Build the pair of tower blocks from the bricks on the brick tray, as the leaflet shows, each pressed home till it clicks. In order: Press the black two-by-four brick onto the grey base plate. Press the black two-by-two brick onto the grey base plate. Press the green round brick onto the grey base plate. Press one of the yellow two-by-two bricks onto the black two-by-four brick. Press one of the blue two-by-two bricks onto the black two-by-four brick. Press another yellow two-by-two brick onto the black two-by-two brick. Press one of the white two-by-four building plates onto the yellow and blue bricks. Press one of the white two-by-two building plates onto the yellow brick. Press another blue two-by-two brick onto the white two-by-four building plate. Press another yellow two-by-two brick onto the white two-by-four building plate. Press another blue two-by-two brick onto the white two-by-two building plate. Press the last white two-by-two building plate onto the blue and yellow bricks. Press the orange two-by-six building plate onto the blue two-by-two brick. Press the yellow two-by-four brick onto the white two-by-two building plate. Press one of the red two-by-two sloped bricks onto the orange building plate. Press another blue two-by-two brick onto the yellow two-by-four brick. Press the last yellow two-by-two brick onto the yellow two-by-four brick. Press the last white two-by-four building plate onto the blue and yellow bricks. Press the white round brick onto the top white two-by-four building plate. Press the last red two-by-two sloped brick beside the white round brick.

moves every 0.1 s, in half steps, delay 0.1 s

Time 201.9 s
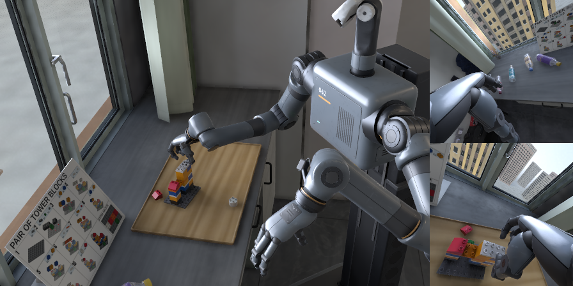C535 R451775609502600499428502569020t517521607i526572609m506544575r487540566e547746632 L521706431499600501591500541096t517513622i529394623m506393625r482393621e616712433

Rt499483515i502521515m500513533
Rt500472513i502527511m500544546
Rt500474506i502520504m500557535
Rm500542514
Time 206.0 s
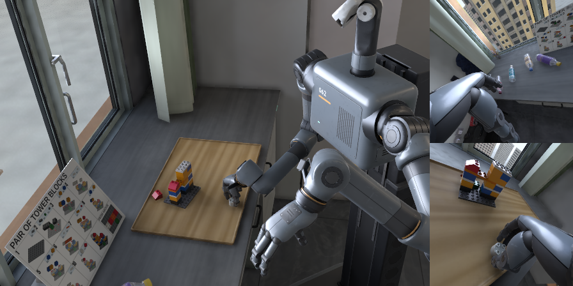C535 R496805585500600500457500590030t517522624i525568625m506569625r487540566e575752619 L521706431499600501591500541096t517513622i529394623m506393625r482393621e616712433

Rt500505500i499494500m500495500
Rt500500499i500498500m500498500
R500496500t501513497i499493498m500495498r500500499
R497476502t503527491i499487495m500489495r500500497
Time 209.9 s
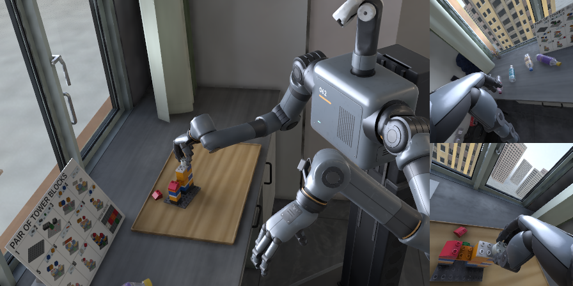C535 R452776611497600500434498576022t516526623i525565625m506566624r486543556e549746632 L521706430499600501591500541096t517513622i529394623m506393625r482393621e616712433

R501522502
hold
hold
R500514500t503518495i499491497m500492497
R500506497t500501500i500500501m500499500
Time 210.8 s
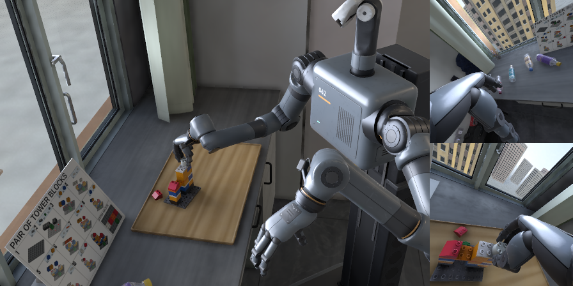C535 R452776611499600500434499575027t517524623i525567625m506568624r486543556e548746631 L521706431499600501591500541096t517513622i529394623m506393625r482393621e616712433

R496478498t500493500i501508500m500508500r500498504
R485466496500502500500t500495500m500508500r500499505
R456480487499506498500m500504500r500499505
R429504476500510497500i500501499r500499506e427490466
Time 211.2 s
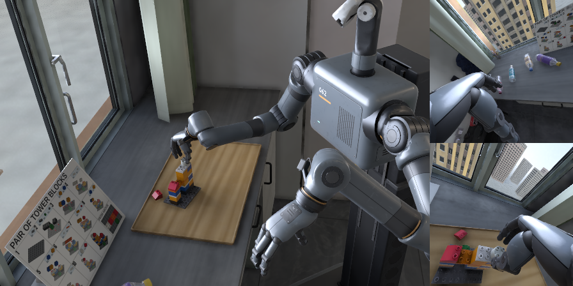C535 R448772609499600500436500577040t516518623i526575625m506576624r487542561e543746629 L521706431499600501591500541096t517513622i529394623m506393625r482393621e616712433

R414528472502512499500m500499500e420486456
R413544473500512500500r500499504e427484451
R426558474500510500500t500501500e439486452
R436568479500510500500
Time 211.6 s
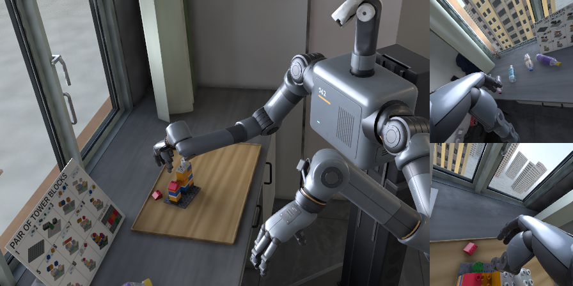C535 R430780604500600500443500582040t516518623i526574624m506575624r487540566e527743619 L521706431499600501591500541096t517513622i529394623m506393625r482393621e616712433

R455574485498508501500
R470572489
R484562494
R493550497
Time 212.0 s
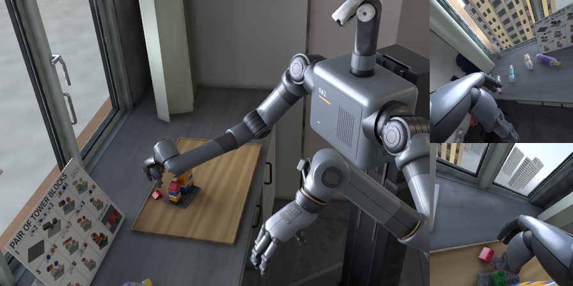C535 R423795601501600500446500584039t517519623i526574624m506575624r487540566e521741611 L521706431499600501591500541096t517513622i529394623m506393625r482393621e616712433

R500528500
R501510502500502500500
hold
R500500500500500500500
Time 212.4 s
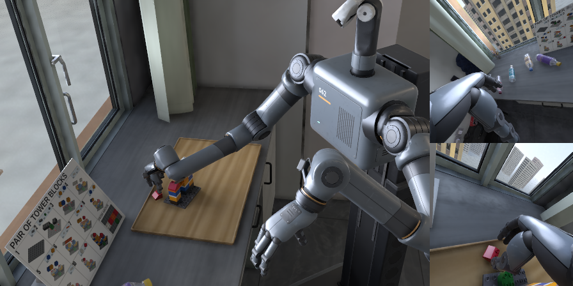C535 R423798601500600500446500584039t517519623i526574624m506575624r487540566e521741610 L521706431499600501591500541096t517513622i529394623m506393625r482393621e616712433

R500502500
R501514502500502500500
R501528502
R501534502500502500500
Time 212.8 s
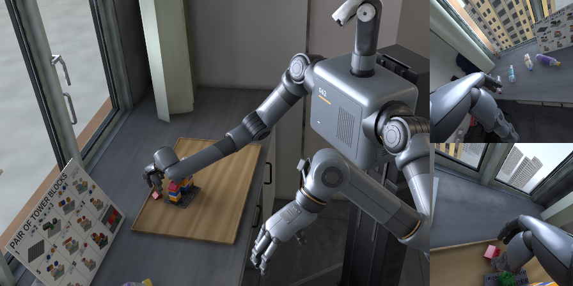C535 R423801601500600500447500585039t517519623i526574624m506575624r487540566e521741609 L521706431499600501591500541096t517513622i529394623m506393625r482393621e616712433

R500530500
R500522500
R500514500
R502510499i500501501
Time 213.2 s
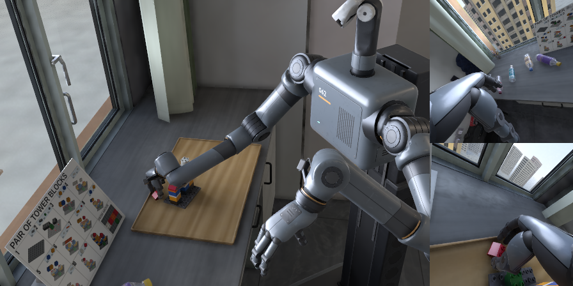C535 R423806602500600500447499585039t517519623i526574624m506575624r487540566e520741608 L521706431499600501591500541096t517513622i529394623m506393625r482393621e616712433

R502510499
hold
R502510499499500498500
hold
Rt500502500i500498500m500498500
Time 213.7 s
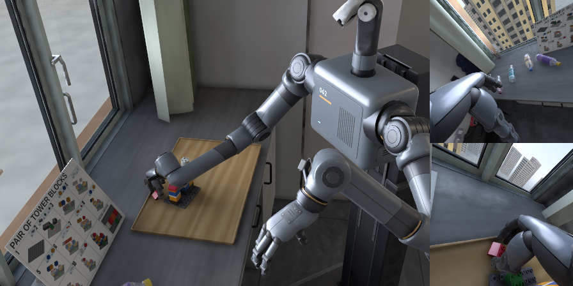C535 R423805602499600501448499585039t517519623i526574625m506575624r487540566e521741608 L521706431499600501591500541096t517513622i529394623m506393625r482393621e616712433

Rt500505500i500495500m500495500
hold
Rt500504500m500495500
R502512499t500504500i499495500m500495500
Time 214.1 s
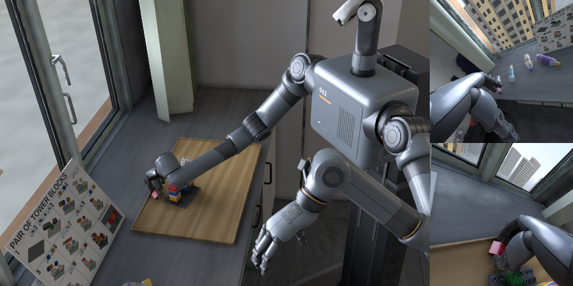C535 R423805602499600501448499585031t517523623i526573625m506570624r487540566e521741608 L521706431499600501591500541096t517513622i529394623m506393625r482393621e616712433

Rt500501500i499494500m500498500
Rt500499500m500501500
Ri499493500
R503512498i499492499
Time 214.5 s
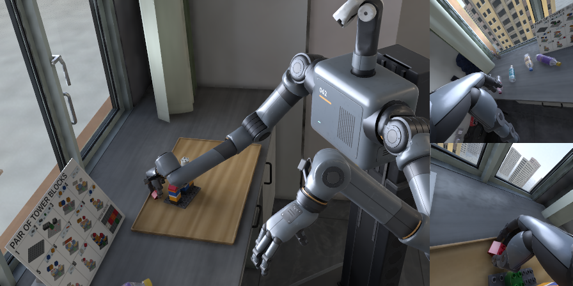C535 R422805602498600501448498585031t517523624i526571626m506570625r487540566e520741608 L521706431499600501591500541096t517513622i529394623m506393625r482393621e616712433

Ri499492499
Ri499491499
Rt501509499i500497499m500496499
Rt502523494i499492497m500490497r500500498
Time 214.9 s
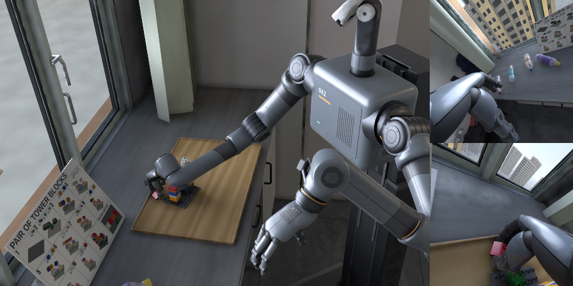C535 R423807601500600500447500585029t516522624i525566625m506569624r487540566e521741608 L521706431499600501591500541096t517513622i529394623m506393625r482393621e616712433

Rt504535488i499486495m500485494r500500497
Rt504535487i499483494m500485494
Ri498481494m500484494r500500497
R500496500r500500497
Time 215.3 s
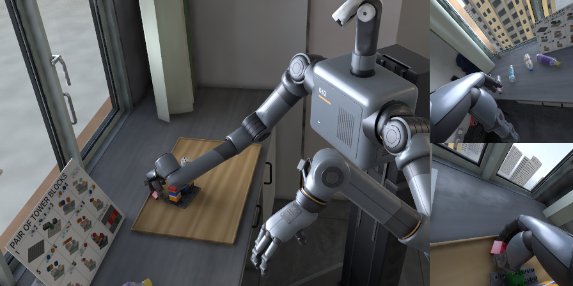C535 R423807601500600500447500585025t516525623i525566625m506569624r487540563e521741608 L521706431499600501591500541096t517513622i529394623m506393625r482393621e616712433

R500478500
R501454502r500500497
R506432501500498500500
R511416502500494500500e510500532
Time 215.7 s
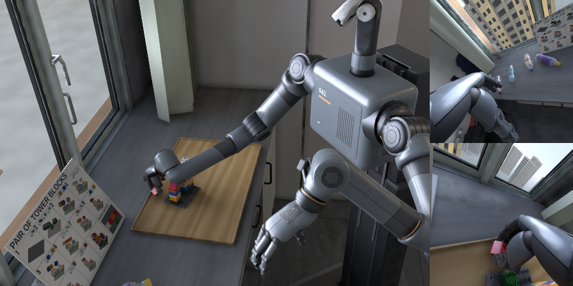C535 R423798601500600500447500585025t516525623i525566625m506568624r487540559e522742610 L521706431499600501591500541096t517513622i529394623m506393625r482393621e616712433

R520408501500488500500r500501498e516502540
R530408501500482500500e524504542
R544414501502476499500e534508545
R554424501502470499500r500501499e542508549
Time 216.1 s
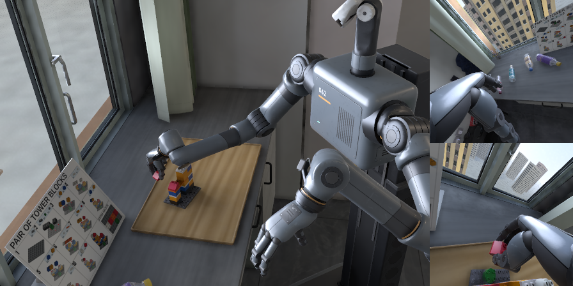C535 R429779601499600500437500577025t516525623i525566625m506568624r487541557e527742619 L521706431499600501591500541096t517513622i529394623m506393625r482393621e616712433

R559442500500466500500e549508551
R559458500500466500500e550504550
R559474500502466499500
R553486499502468499500
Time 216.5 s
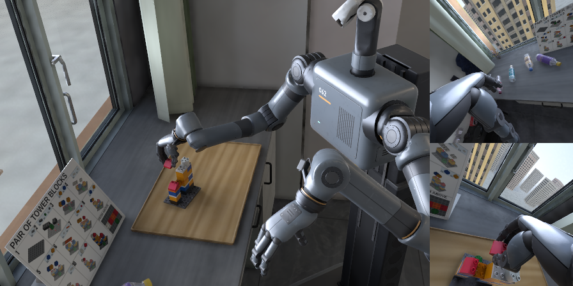C535 R442769601499600500420499559025t516525623i525566625m506568624r487542557e538744630 L521706431499600501591500541096t517513622i529394623m506393625r482393621e616712433

R544502501499472498500
R533514501499480498500
R516524506500490500500
R501528509500496500500
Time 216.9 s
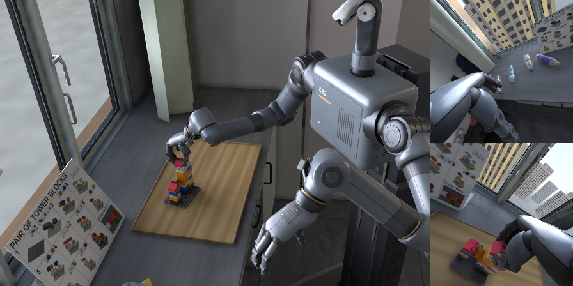C535 R449771602500600500411500546025t516525623i525566625m506568624r487542557e547744636 L521706431499600501591500541096t517513622i529394623m506393625r482393621e616712433

R496518508
hold
hold
R500500500
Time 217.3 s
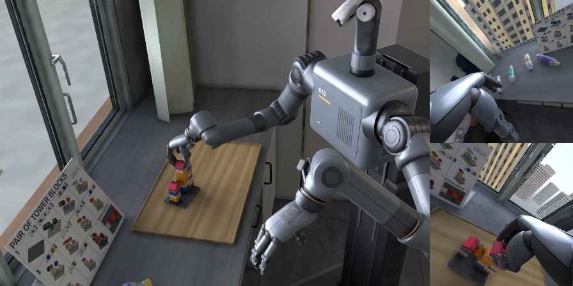C535 R449773603500600500411500546025t516525623i525566625m506568624r487542557e547744636 L521706431499600501591500541096t517513622i529394623m506393625r482393621e616712433

R500500500500502500500
R501502502501512502500
R504502502500520503500
R504504502500514503500
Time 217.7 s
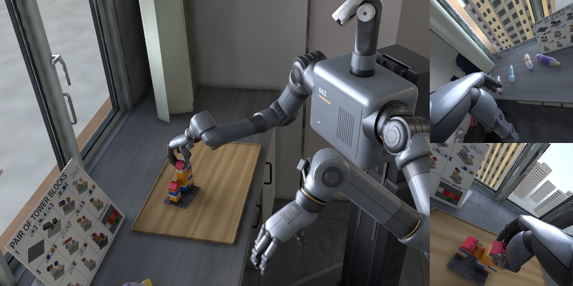C535 R449774603499600500415499553025t516525623i525566625m506568624r487542557e547745634 L521706431499600501591500541096t517513622i529394623m506393625r482393621e616712433

R502506503500506500500
R499508506
R497508507
R497508507
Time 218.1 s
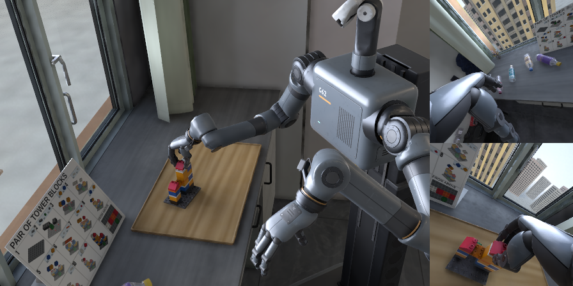C535 R449775604499600500416499555025t516525623i525566625m506568624r487542557e548745634 L521706431499600501591500541096t517513622i529394623m506393625r482393621e616712433

R496506505
R498504504
hold
hold
hold
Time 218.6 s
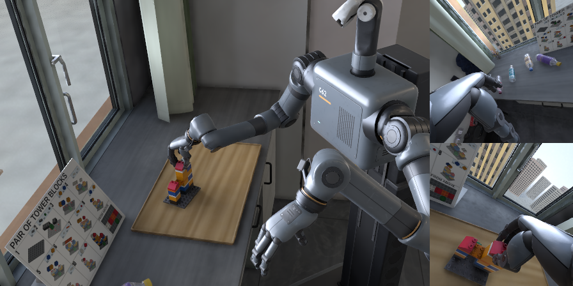C535 R449776605499600500416499555025t516525623i525566625m506568624r487542557e548745634 L521706431499600501591500541096t517513622i529394623m506393625r482393621e616712433

R500508500
R503516500
R504522502
R502526503
R502524503
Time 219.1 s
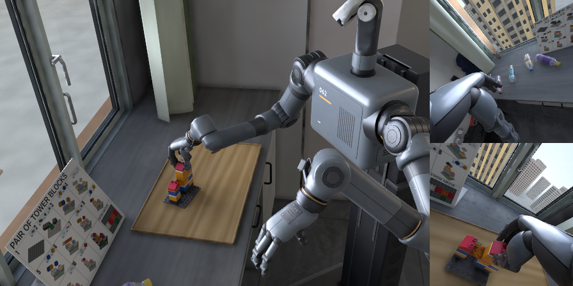C535 R449777605498600500416498555025t516525623i525566625m506568624r487542557e548745634 L521706430499600501591500541096t517513622i529394623m506393625r482393621e616712433

hold
Rt506533487m500483493r500501500
Rt504533487
R501522502t503526492i499486496m500488496
R501514502t501509498i500495499m500496499
R500506500t500499500i500501500m500501500r500499500
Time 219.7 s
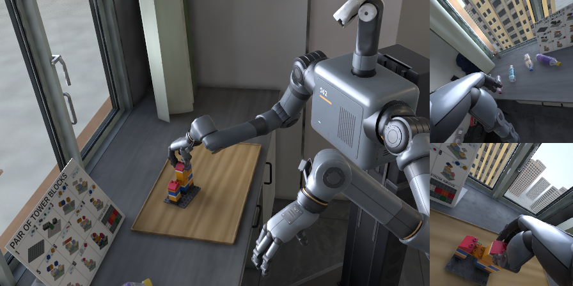C535 R449777605497600500416498555025t516525623i525567625m506568624r486543557e548745634 L522706430499600501591500541096t517513622i529394623m506393625r482393621e616712433

R499502498t500499500i500501500m500501500
R499498498t500499500i500502500m500501500e496496505
Rt500499500i500502500m500502500
R500492500t500495500i501507500m500506500r500500501
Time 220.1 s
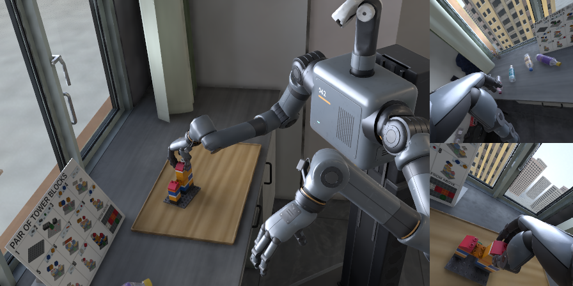C535 R449777605499600500416499555030t516523623i526569625m506571624r487542557e548745635 L521706431499600501591500541096t517513622i529394623m506393625r482393621e616712433

R501478502500498500500t501490500i501511500m500511500r500499505
R499462508500496500500t501486500i501514499m500515500r500499505
R492456527500486500500t501485500i501515499m500515500r500499505
R486458549500474500500i501510500m500509500r500499505
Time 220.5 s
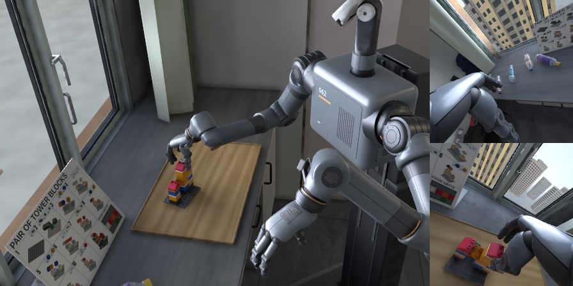C535 R448771606499600500415499553055t517511623i527582625m506584624r487541561e547743637 L521706431499600501591500541096t517513622i529394623m506393625r482393621e616712433

R483460563500468500500r500499504
R484464568501466502500r500500503
R483468566501468502500
R483472563500468500500
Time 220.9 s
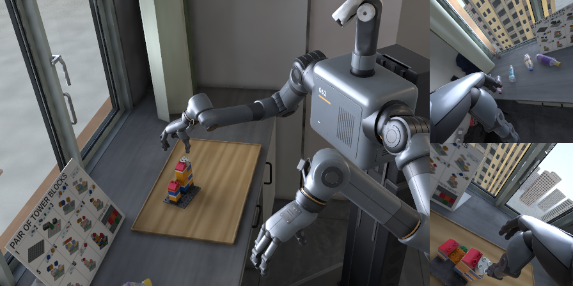C535 R445763619499600500405499531070t517503623i527590625m506590624r487540566e550737647 L521706431499600501591500541096t517513622i529394623m506393625r482393621e616712433

R484478558500470500500e508466539
R485482552501474502500e506468533
R489492540500480500500
R494500529500486500500
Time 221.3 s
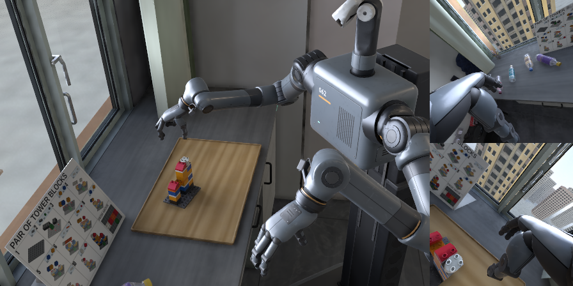C535 R441759631499600500401499510070t517503623i527590625m506590624r487541567e551730654 L521706431499600501591500541096t517513622i529394623m506393625r482393621e616712433

R497502517
R499500506500498500500
hold
hold
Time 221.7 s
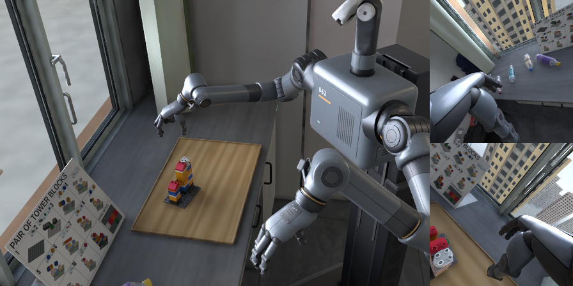C535 R441759634499600500400499505070t517503623i527590625m506590624r487541567e551730654 L521706431499600501591500541096t517513622i529394623m506393625r482393621e616712433

hold
hold
hold
hold
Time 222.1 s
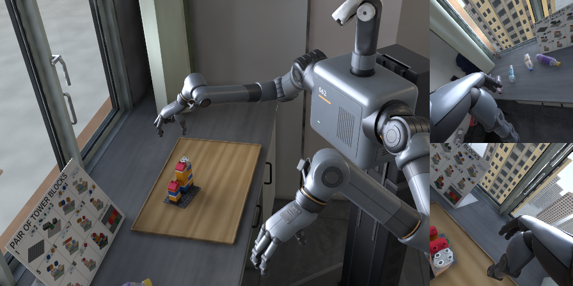C535 R441759634499600500400499506070t517503623i527590625m506590624r487541567e551730654 L521706431499600501591500541096t517513622i529394623m506393625r482393621e616712433

hold
hold
hold
hold
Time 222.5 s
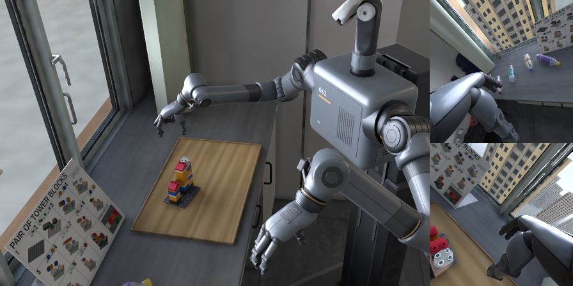C535 R441759634499600500400499506070t517503623i527590625m506590624r487541567e551730654 L521706431499600501591500541096t517513622i529394623m506393625r482393621e616712433

done
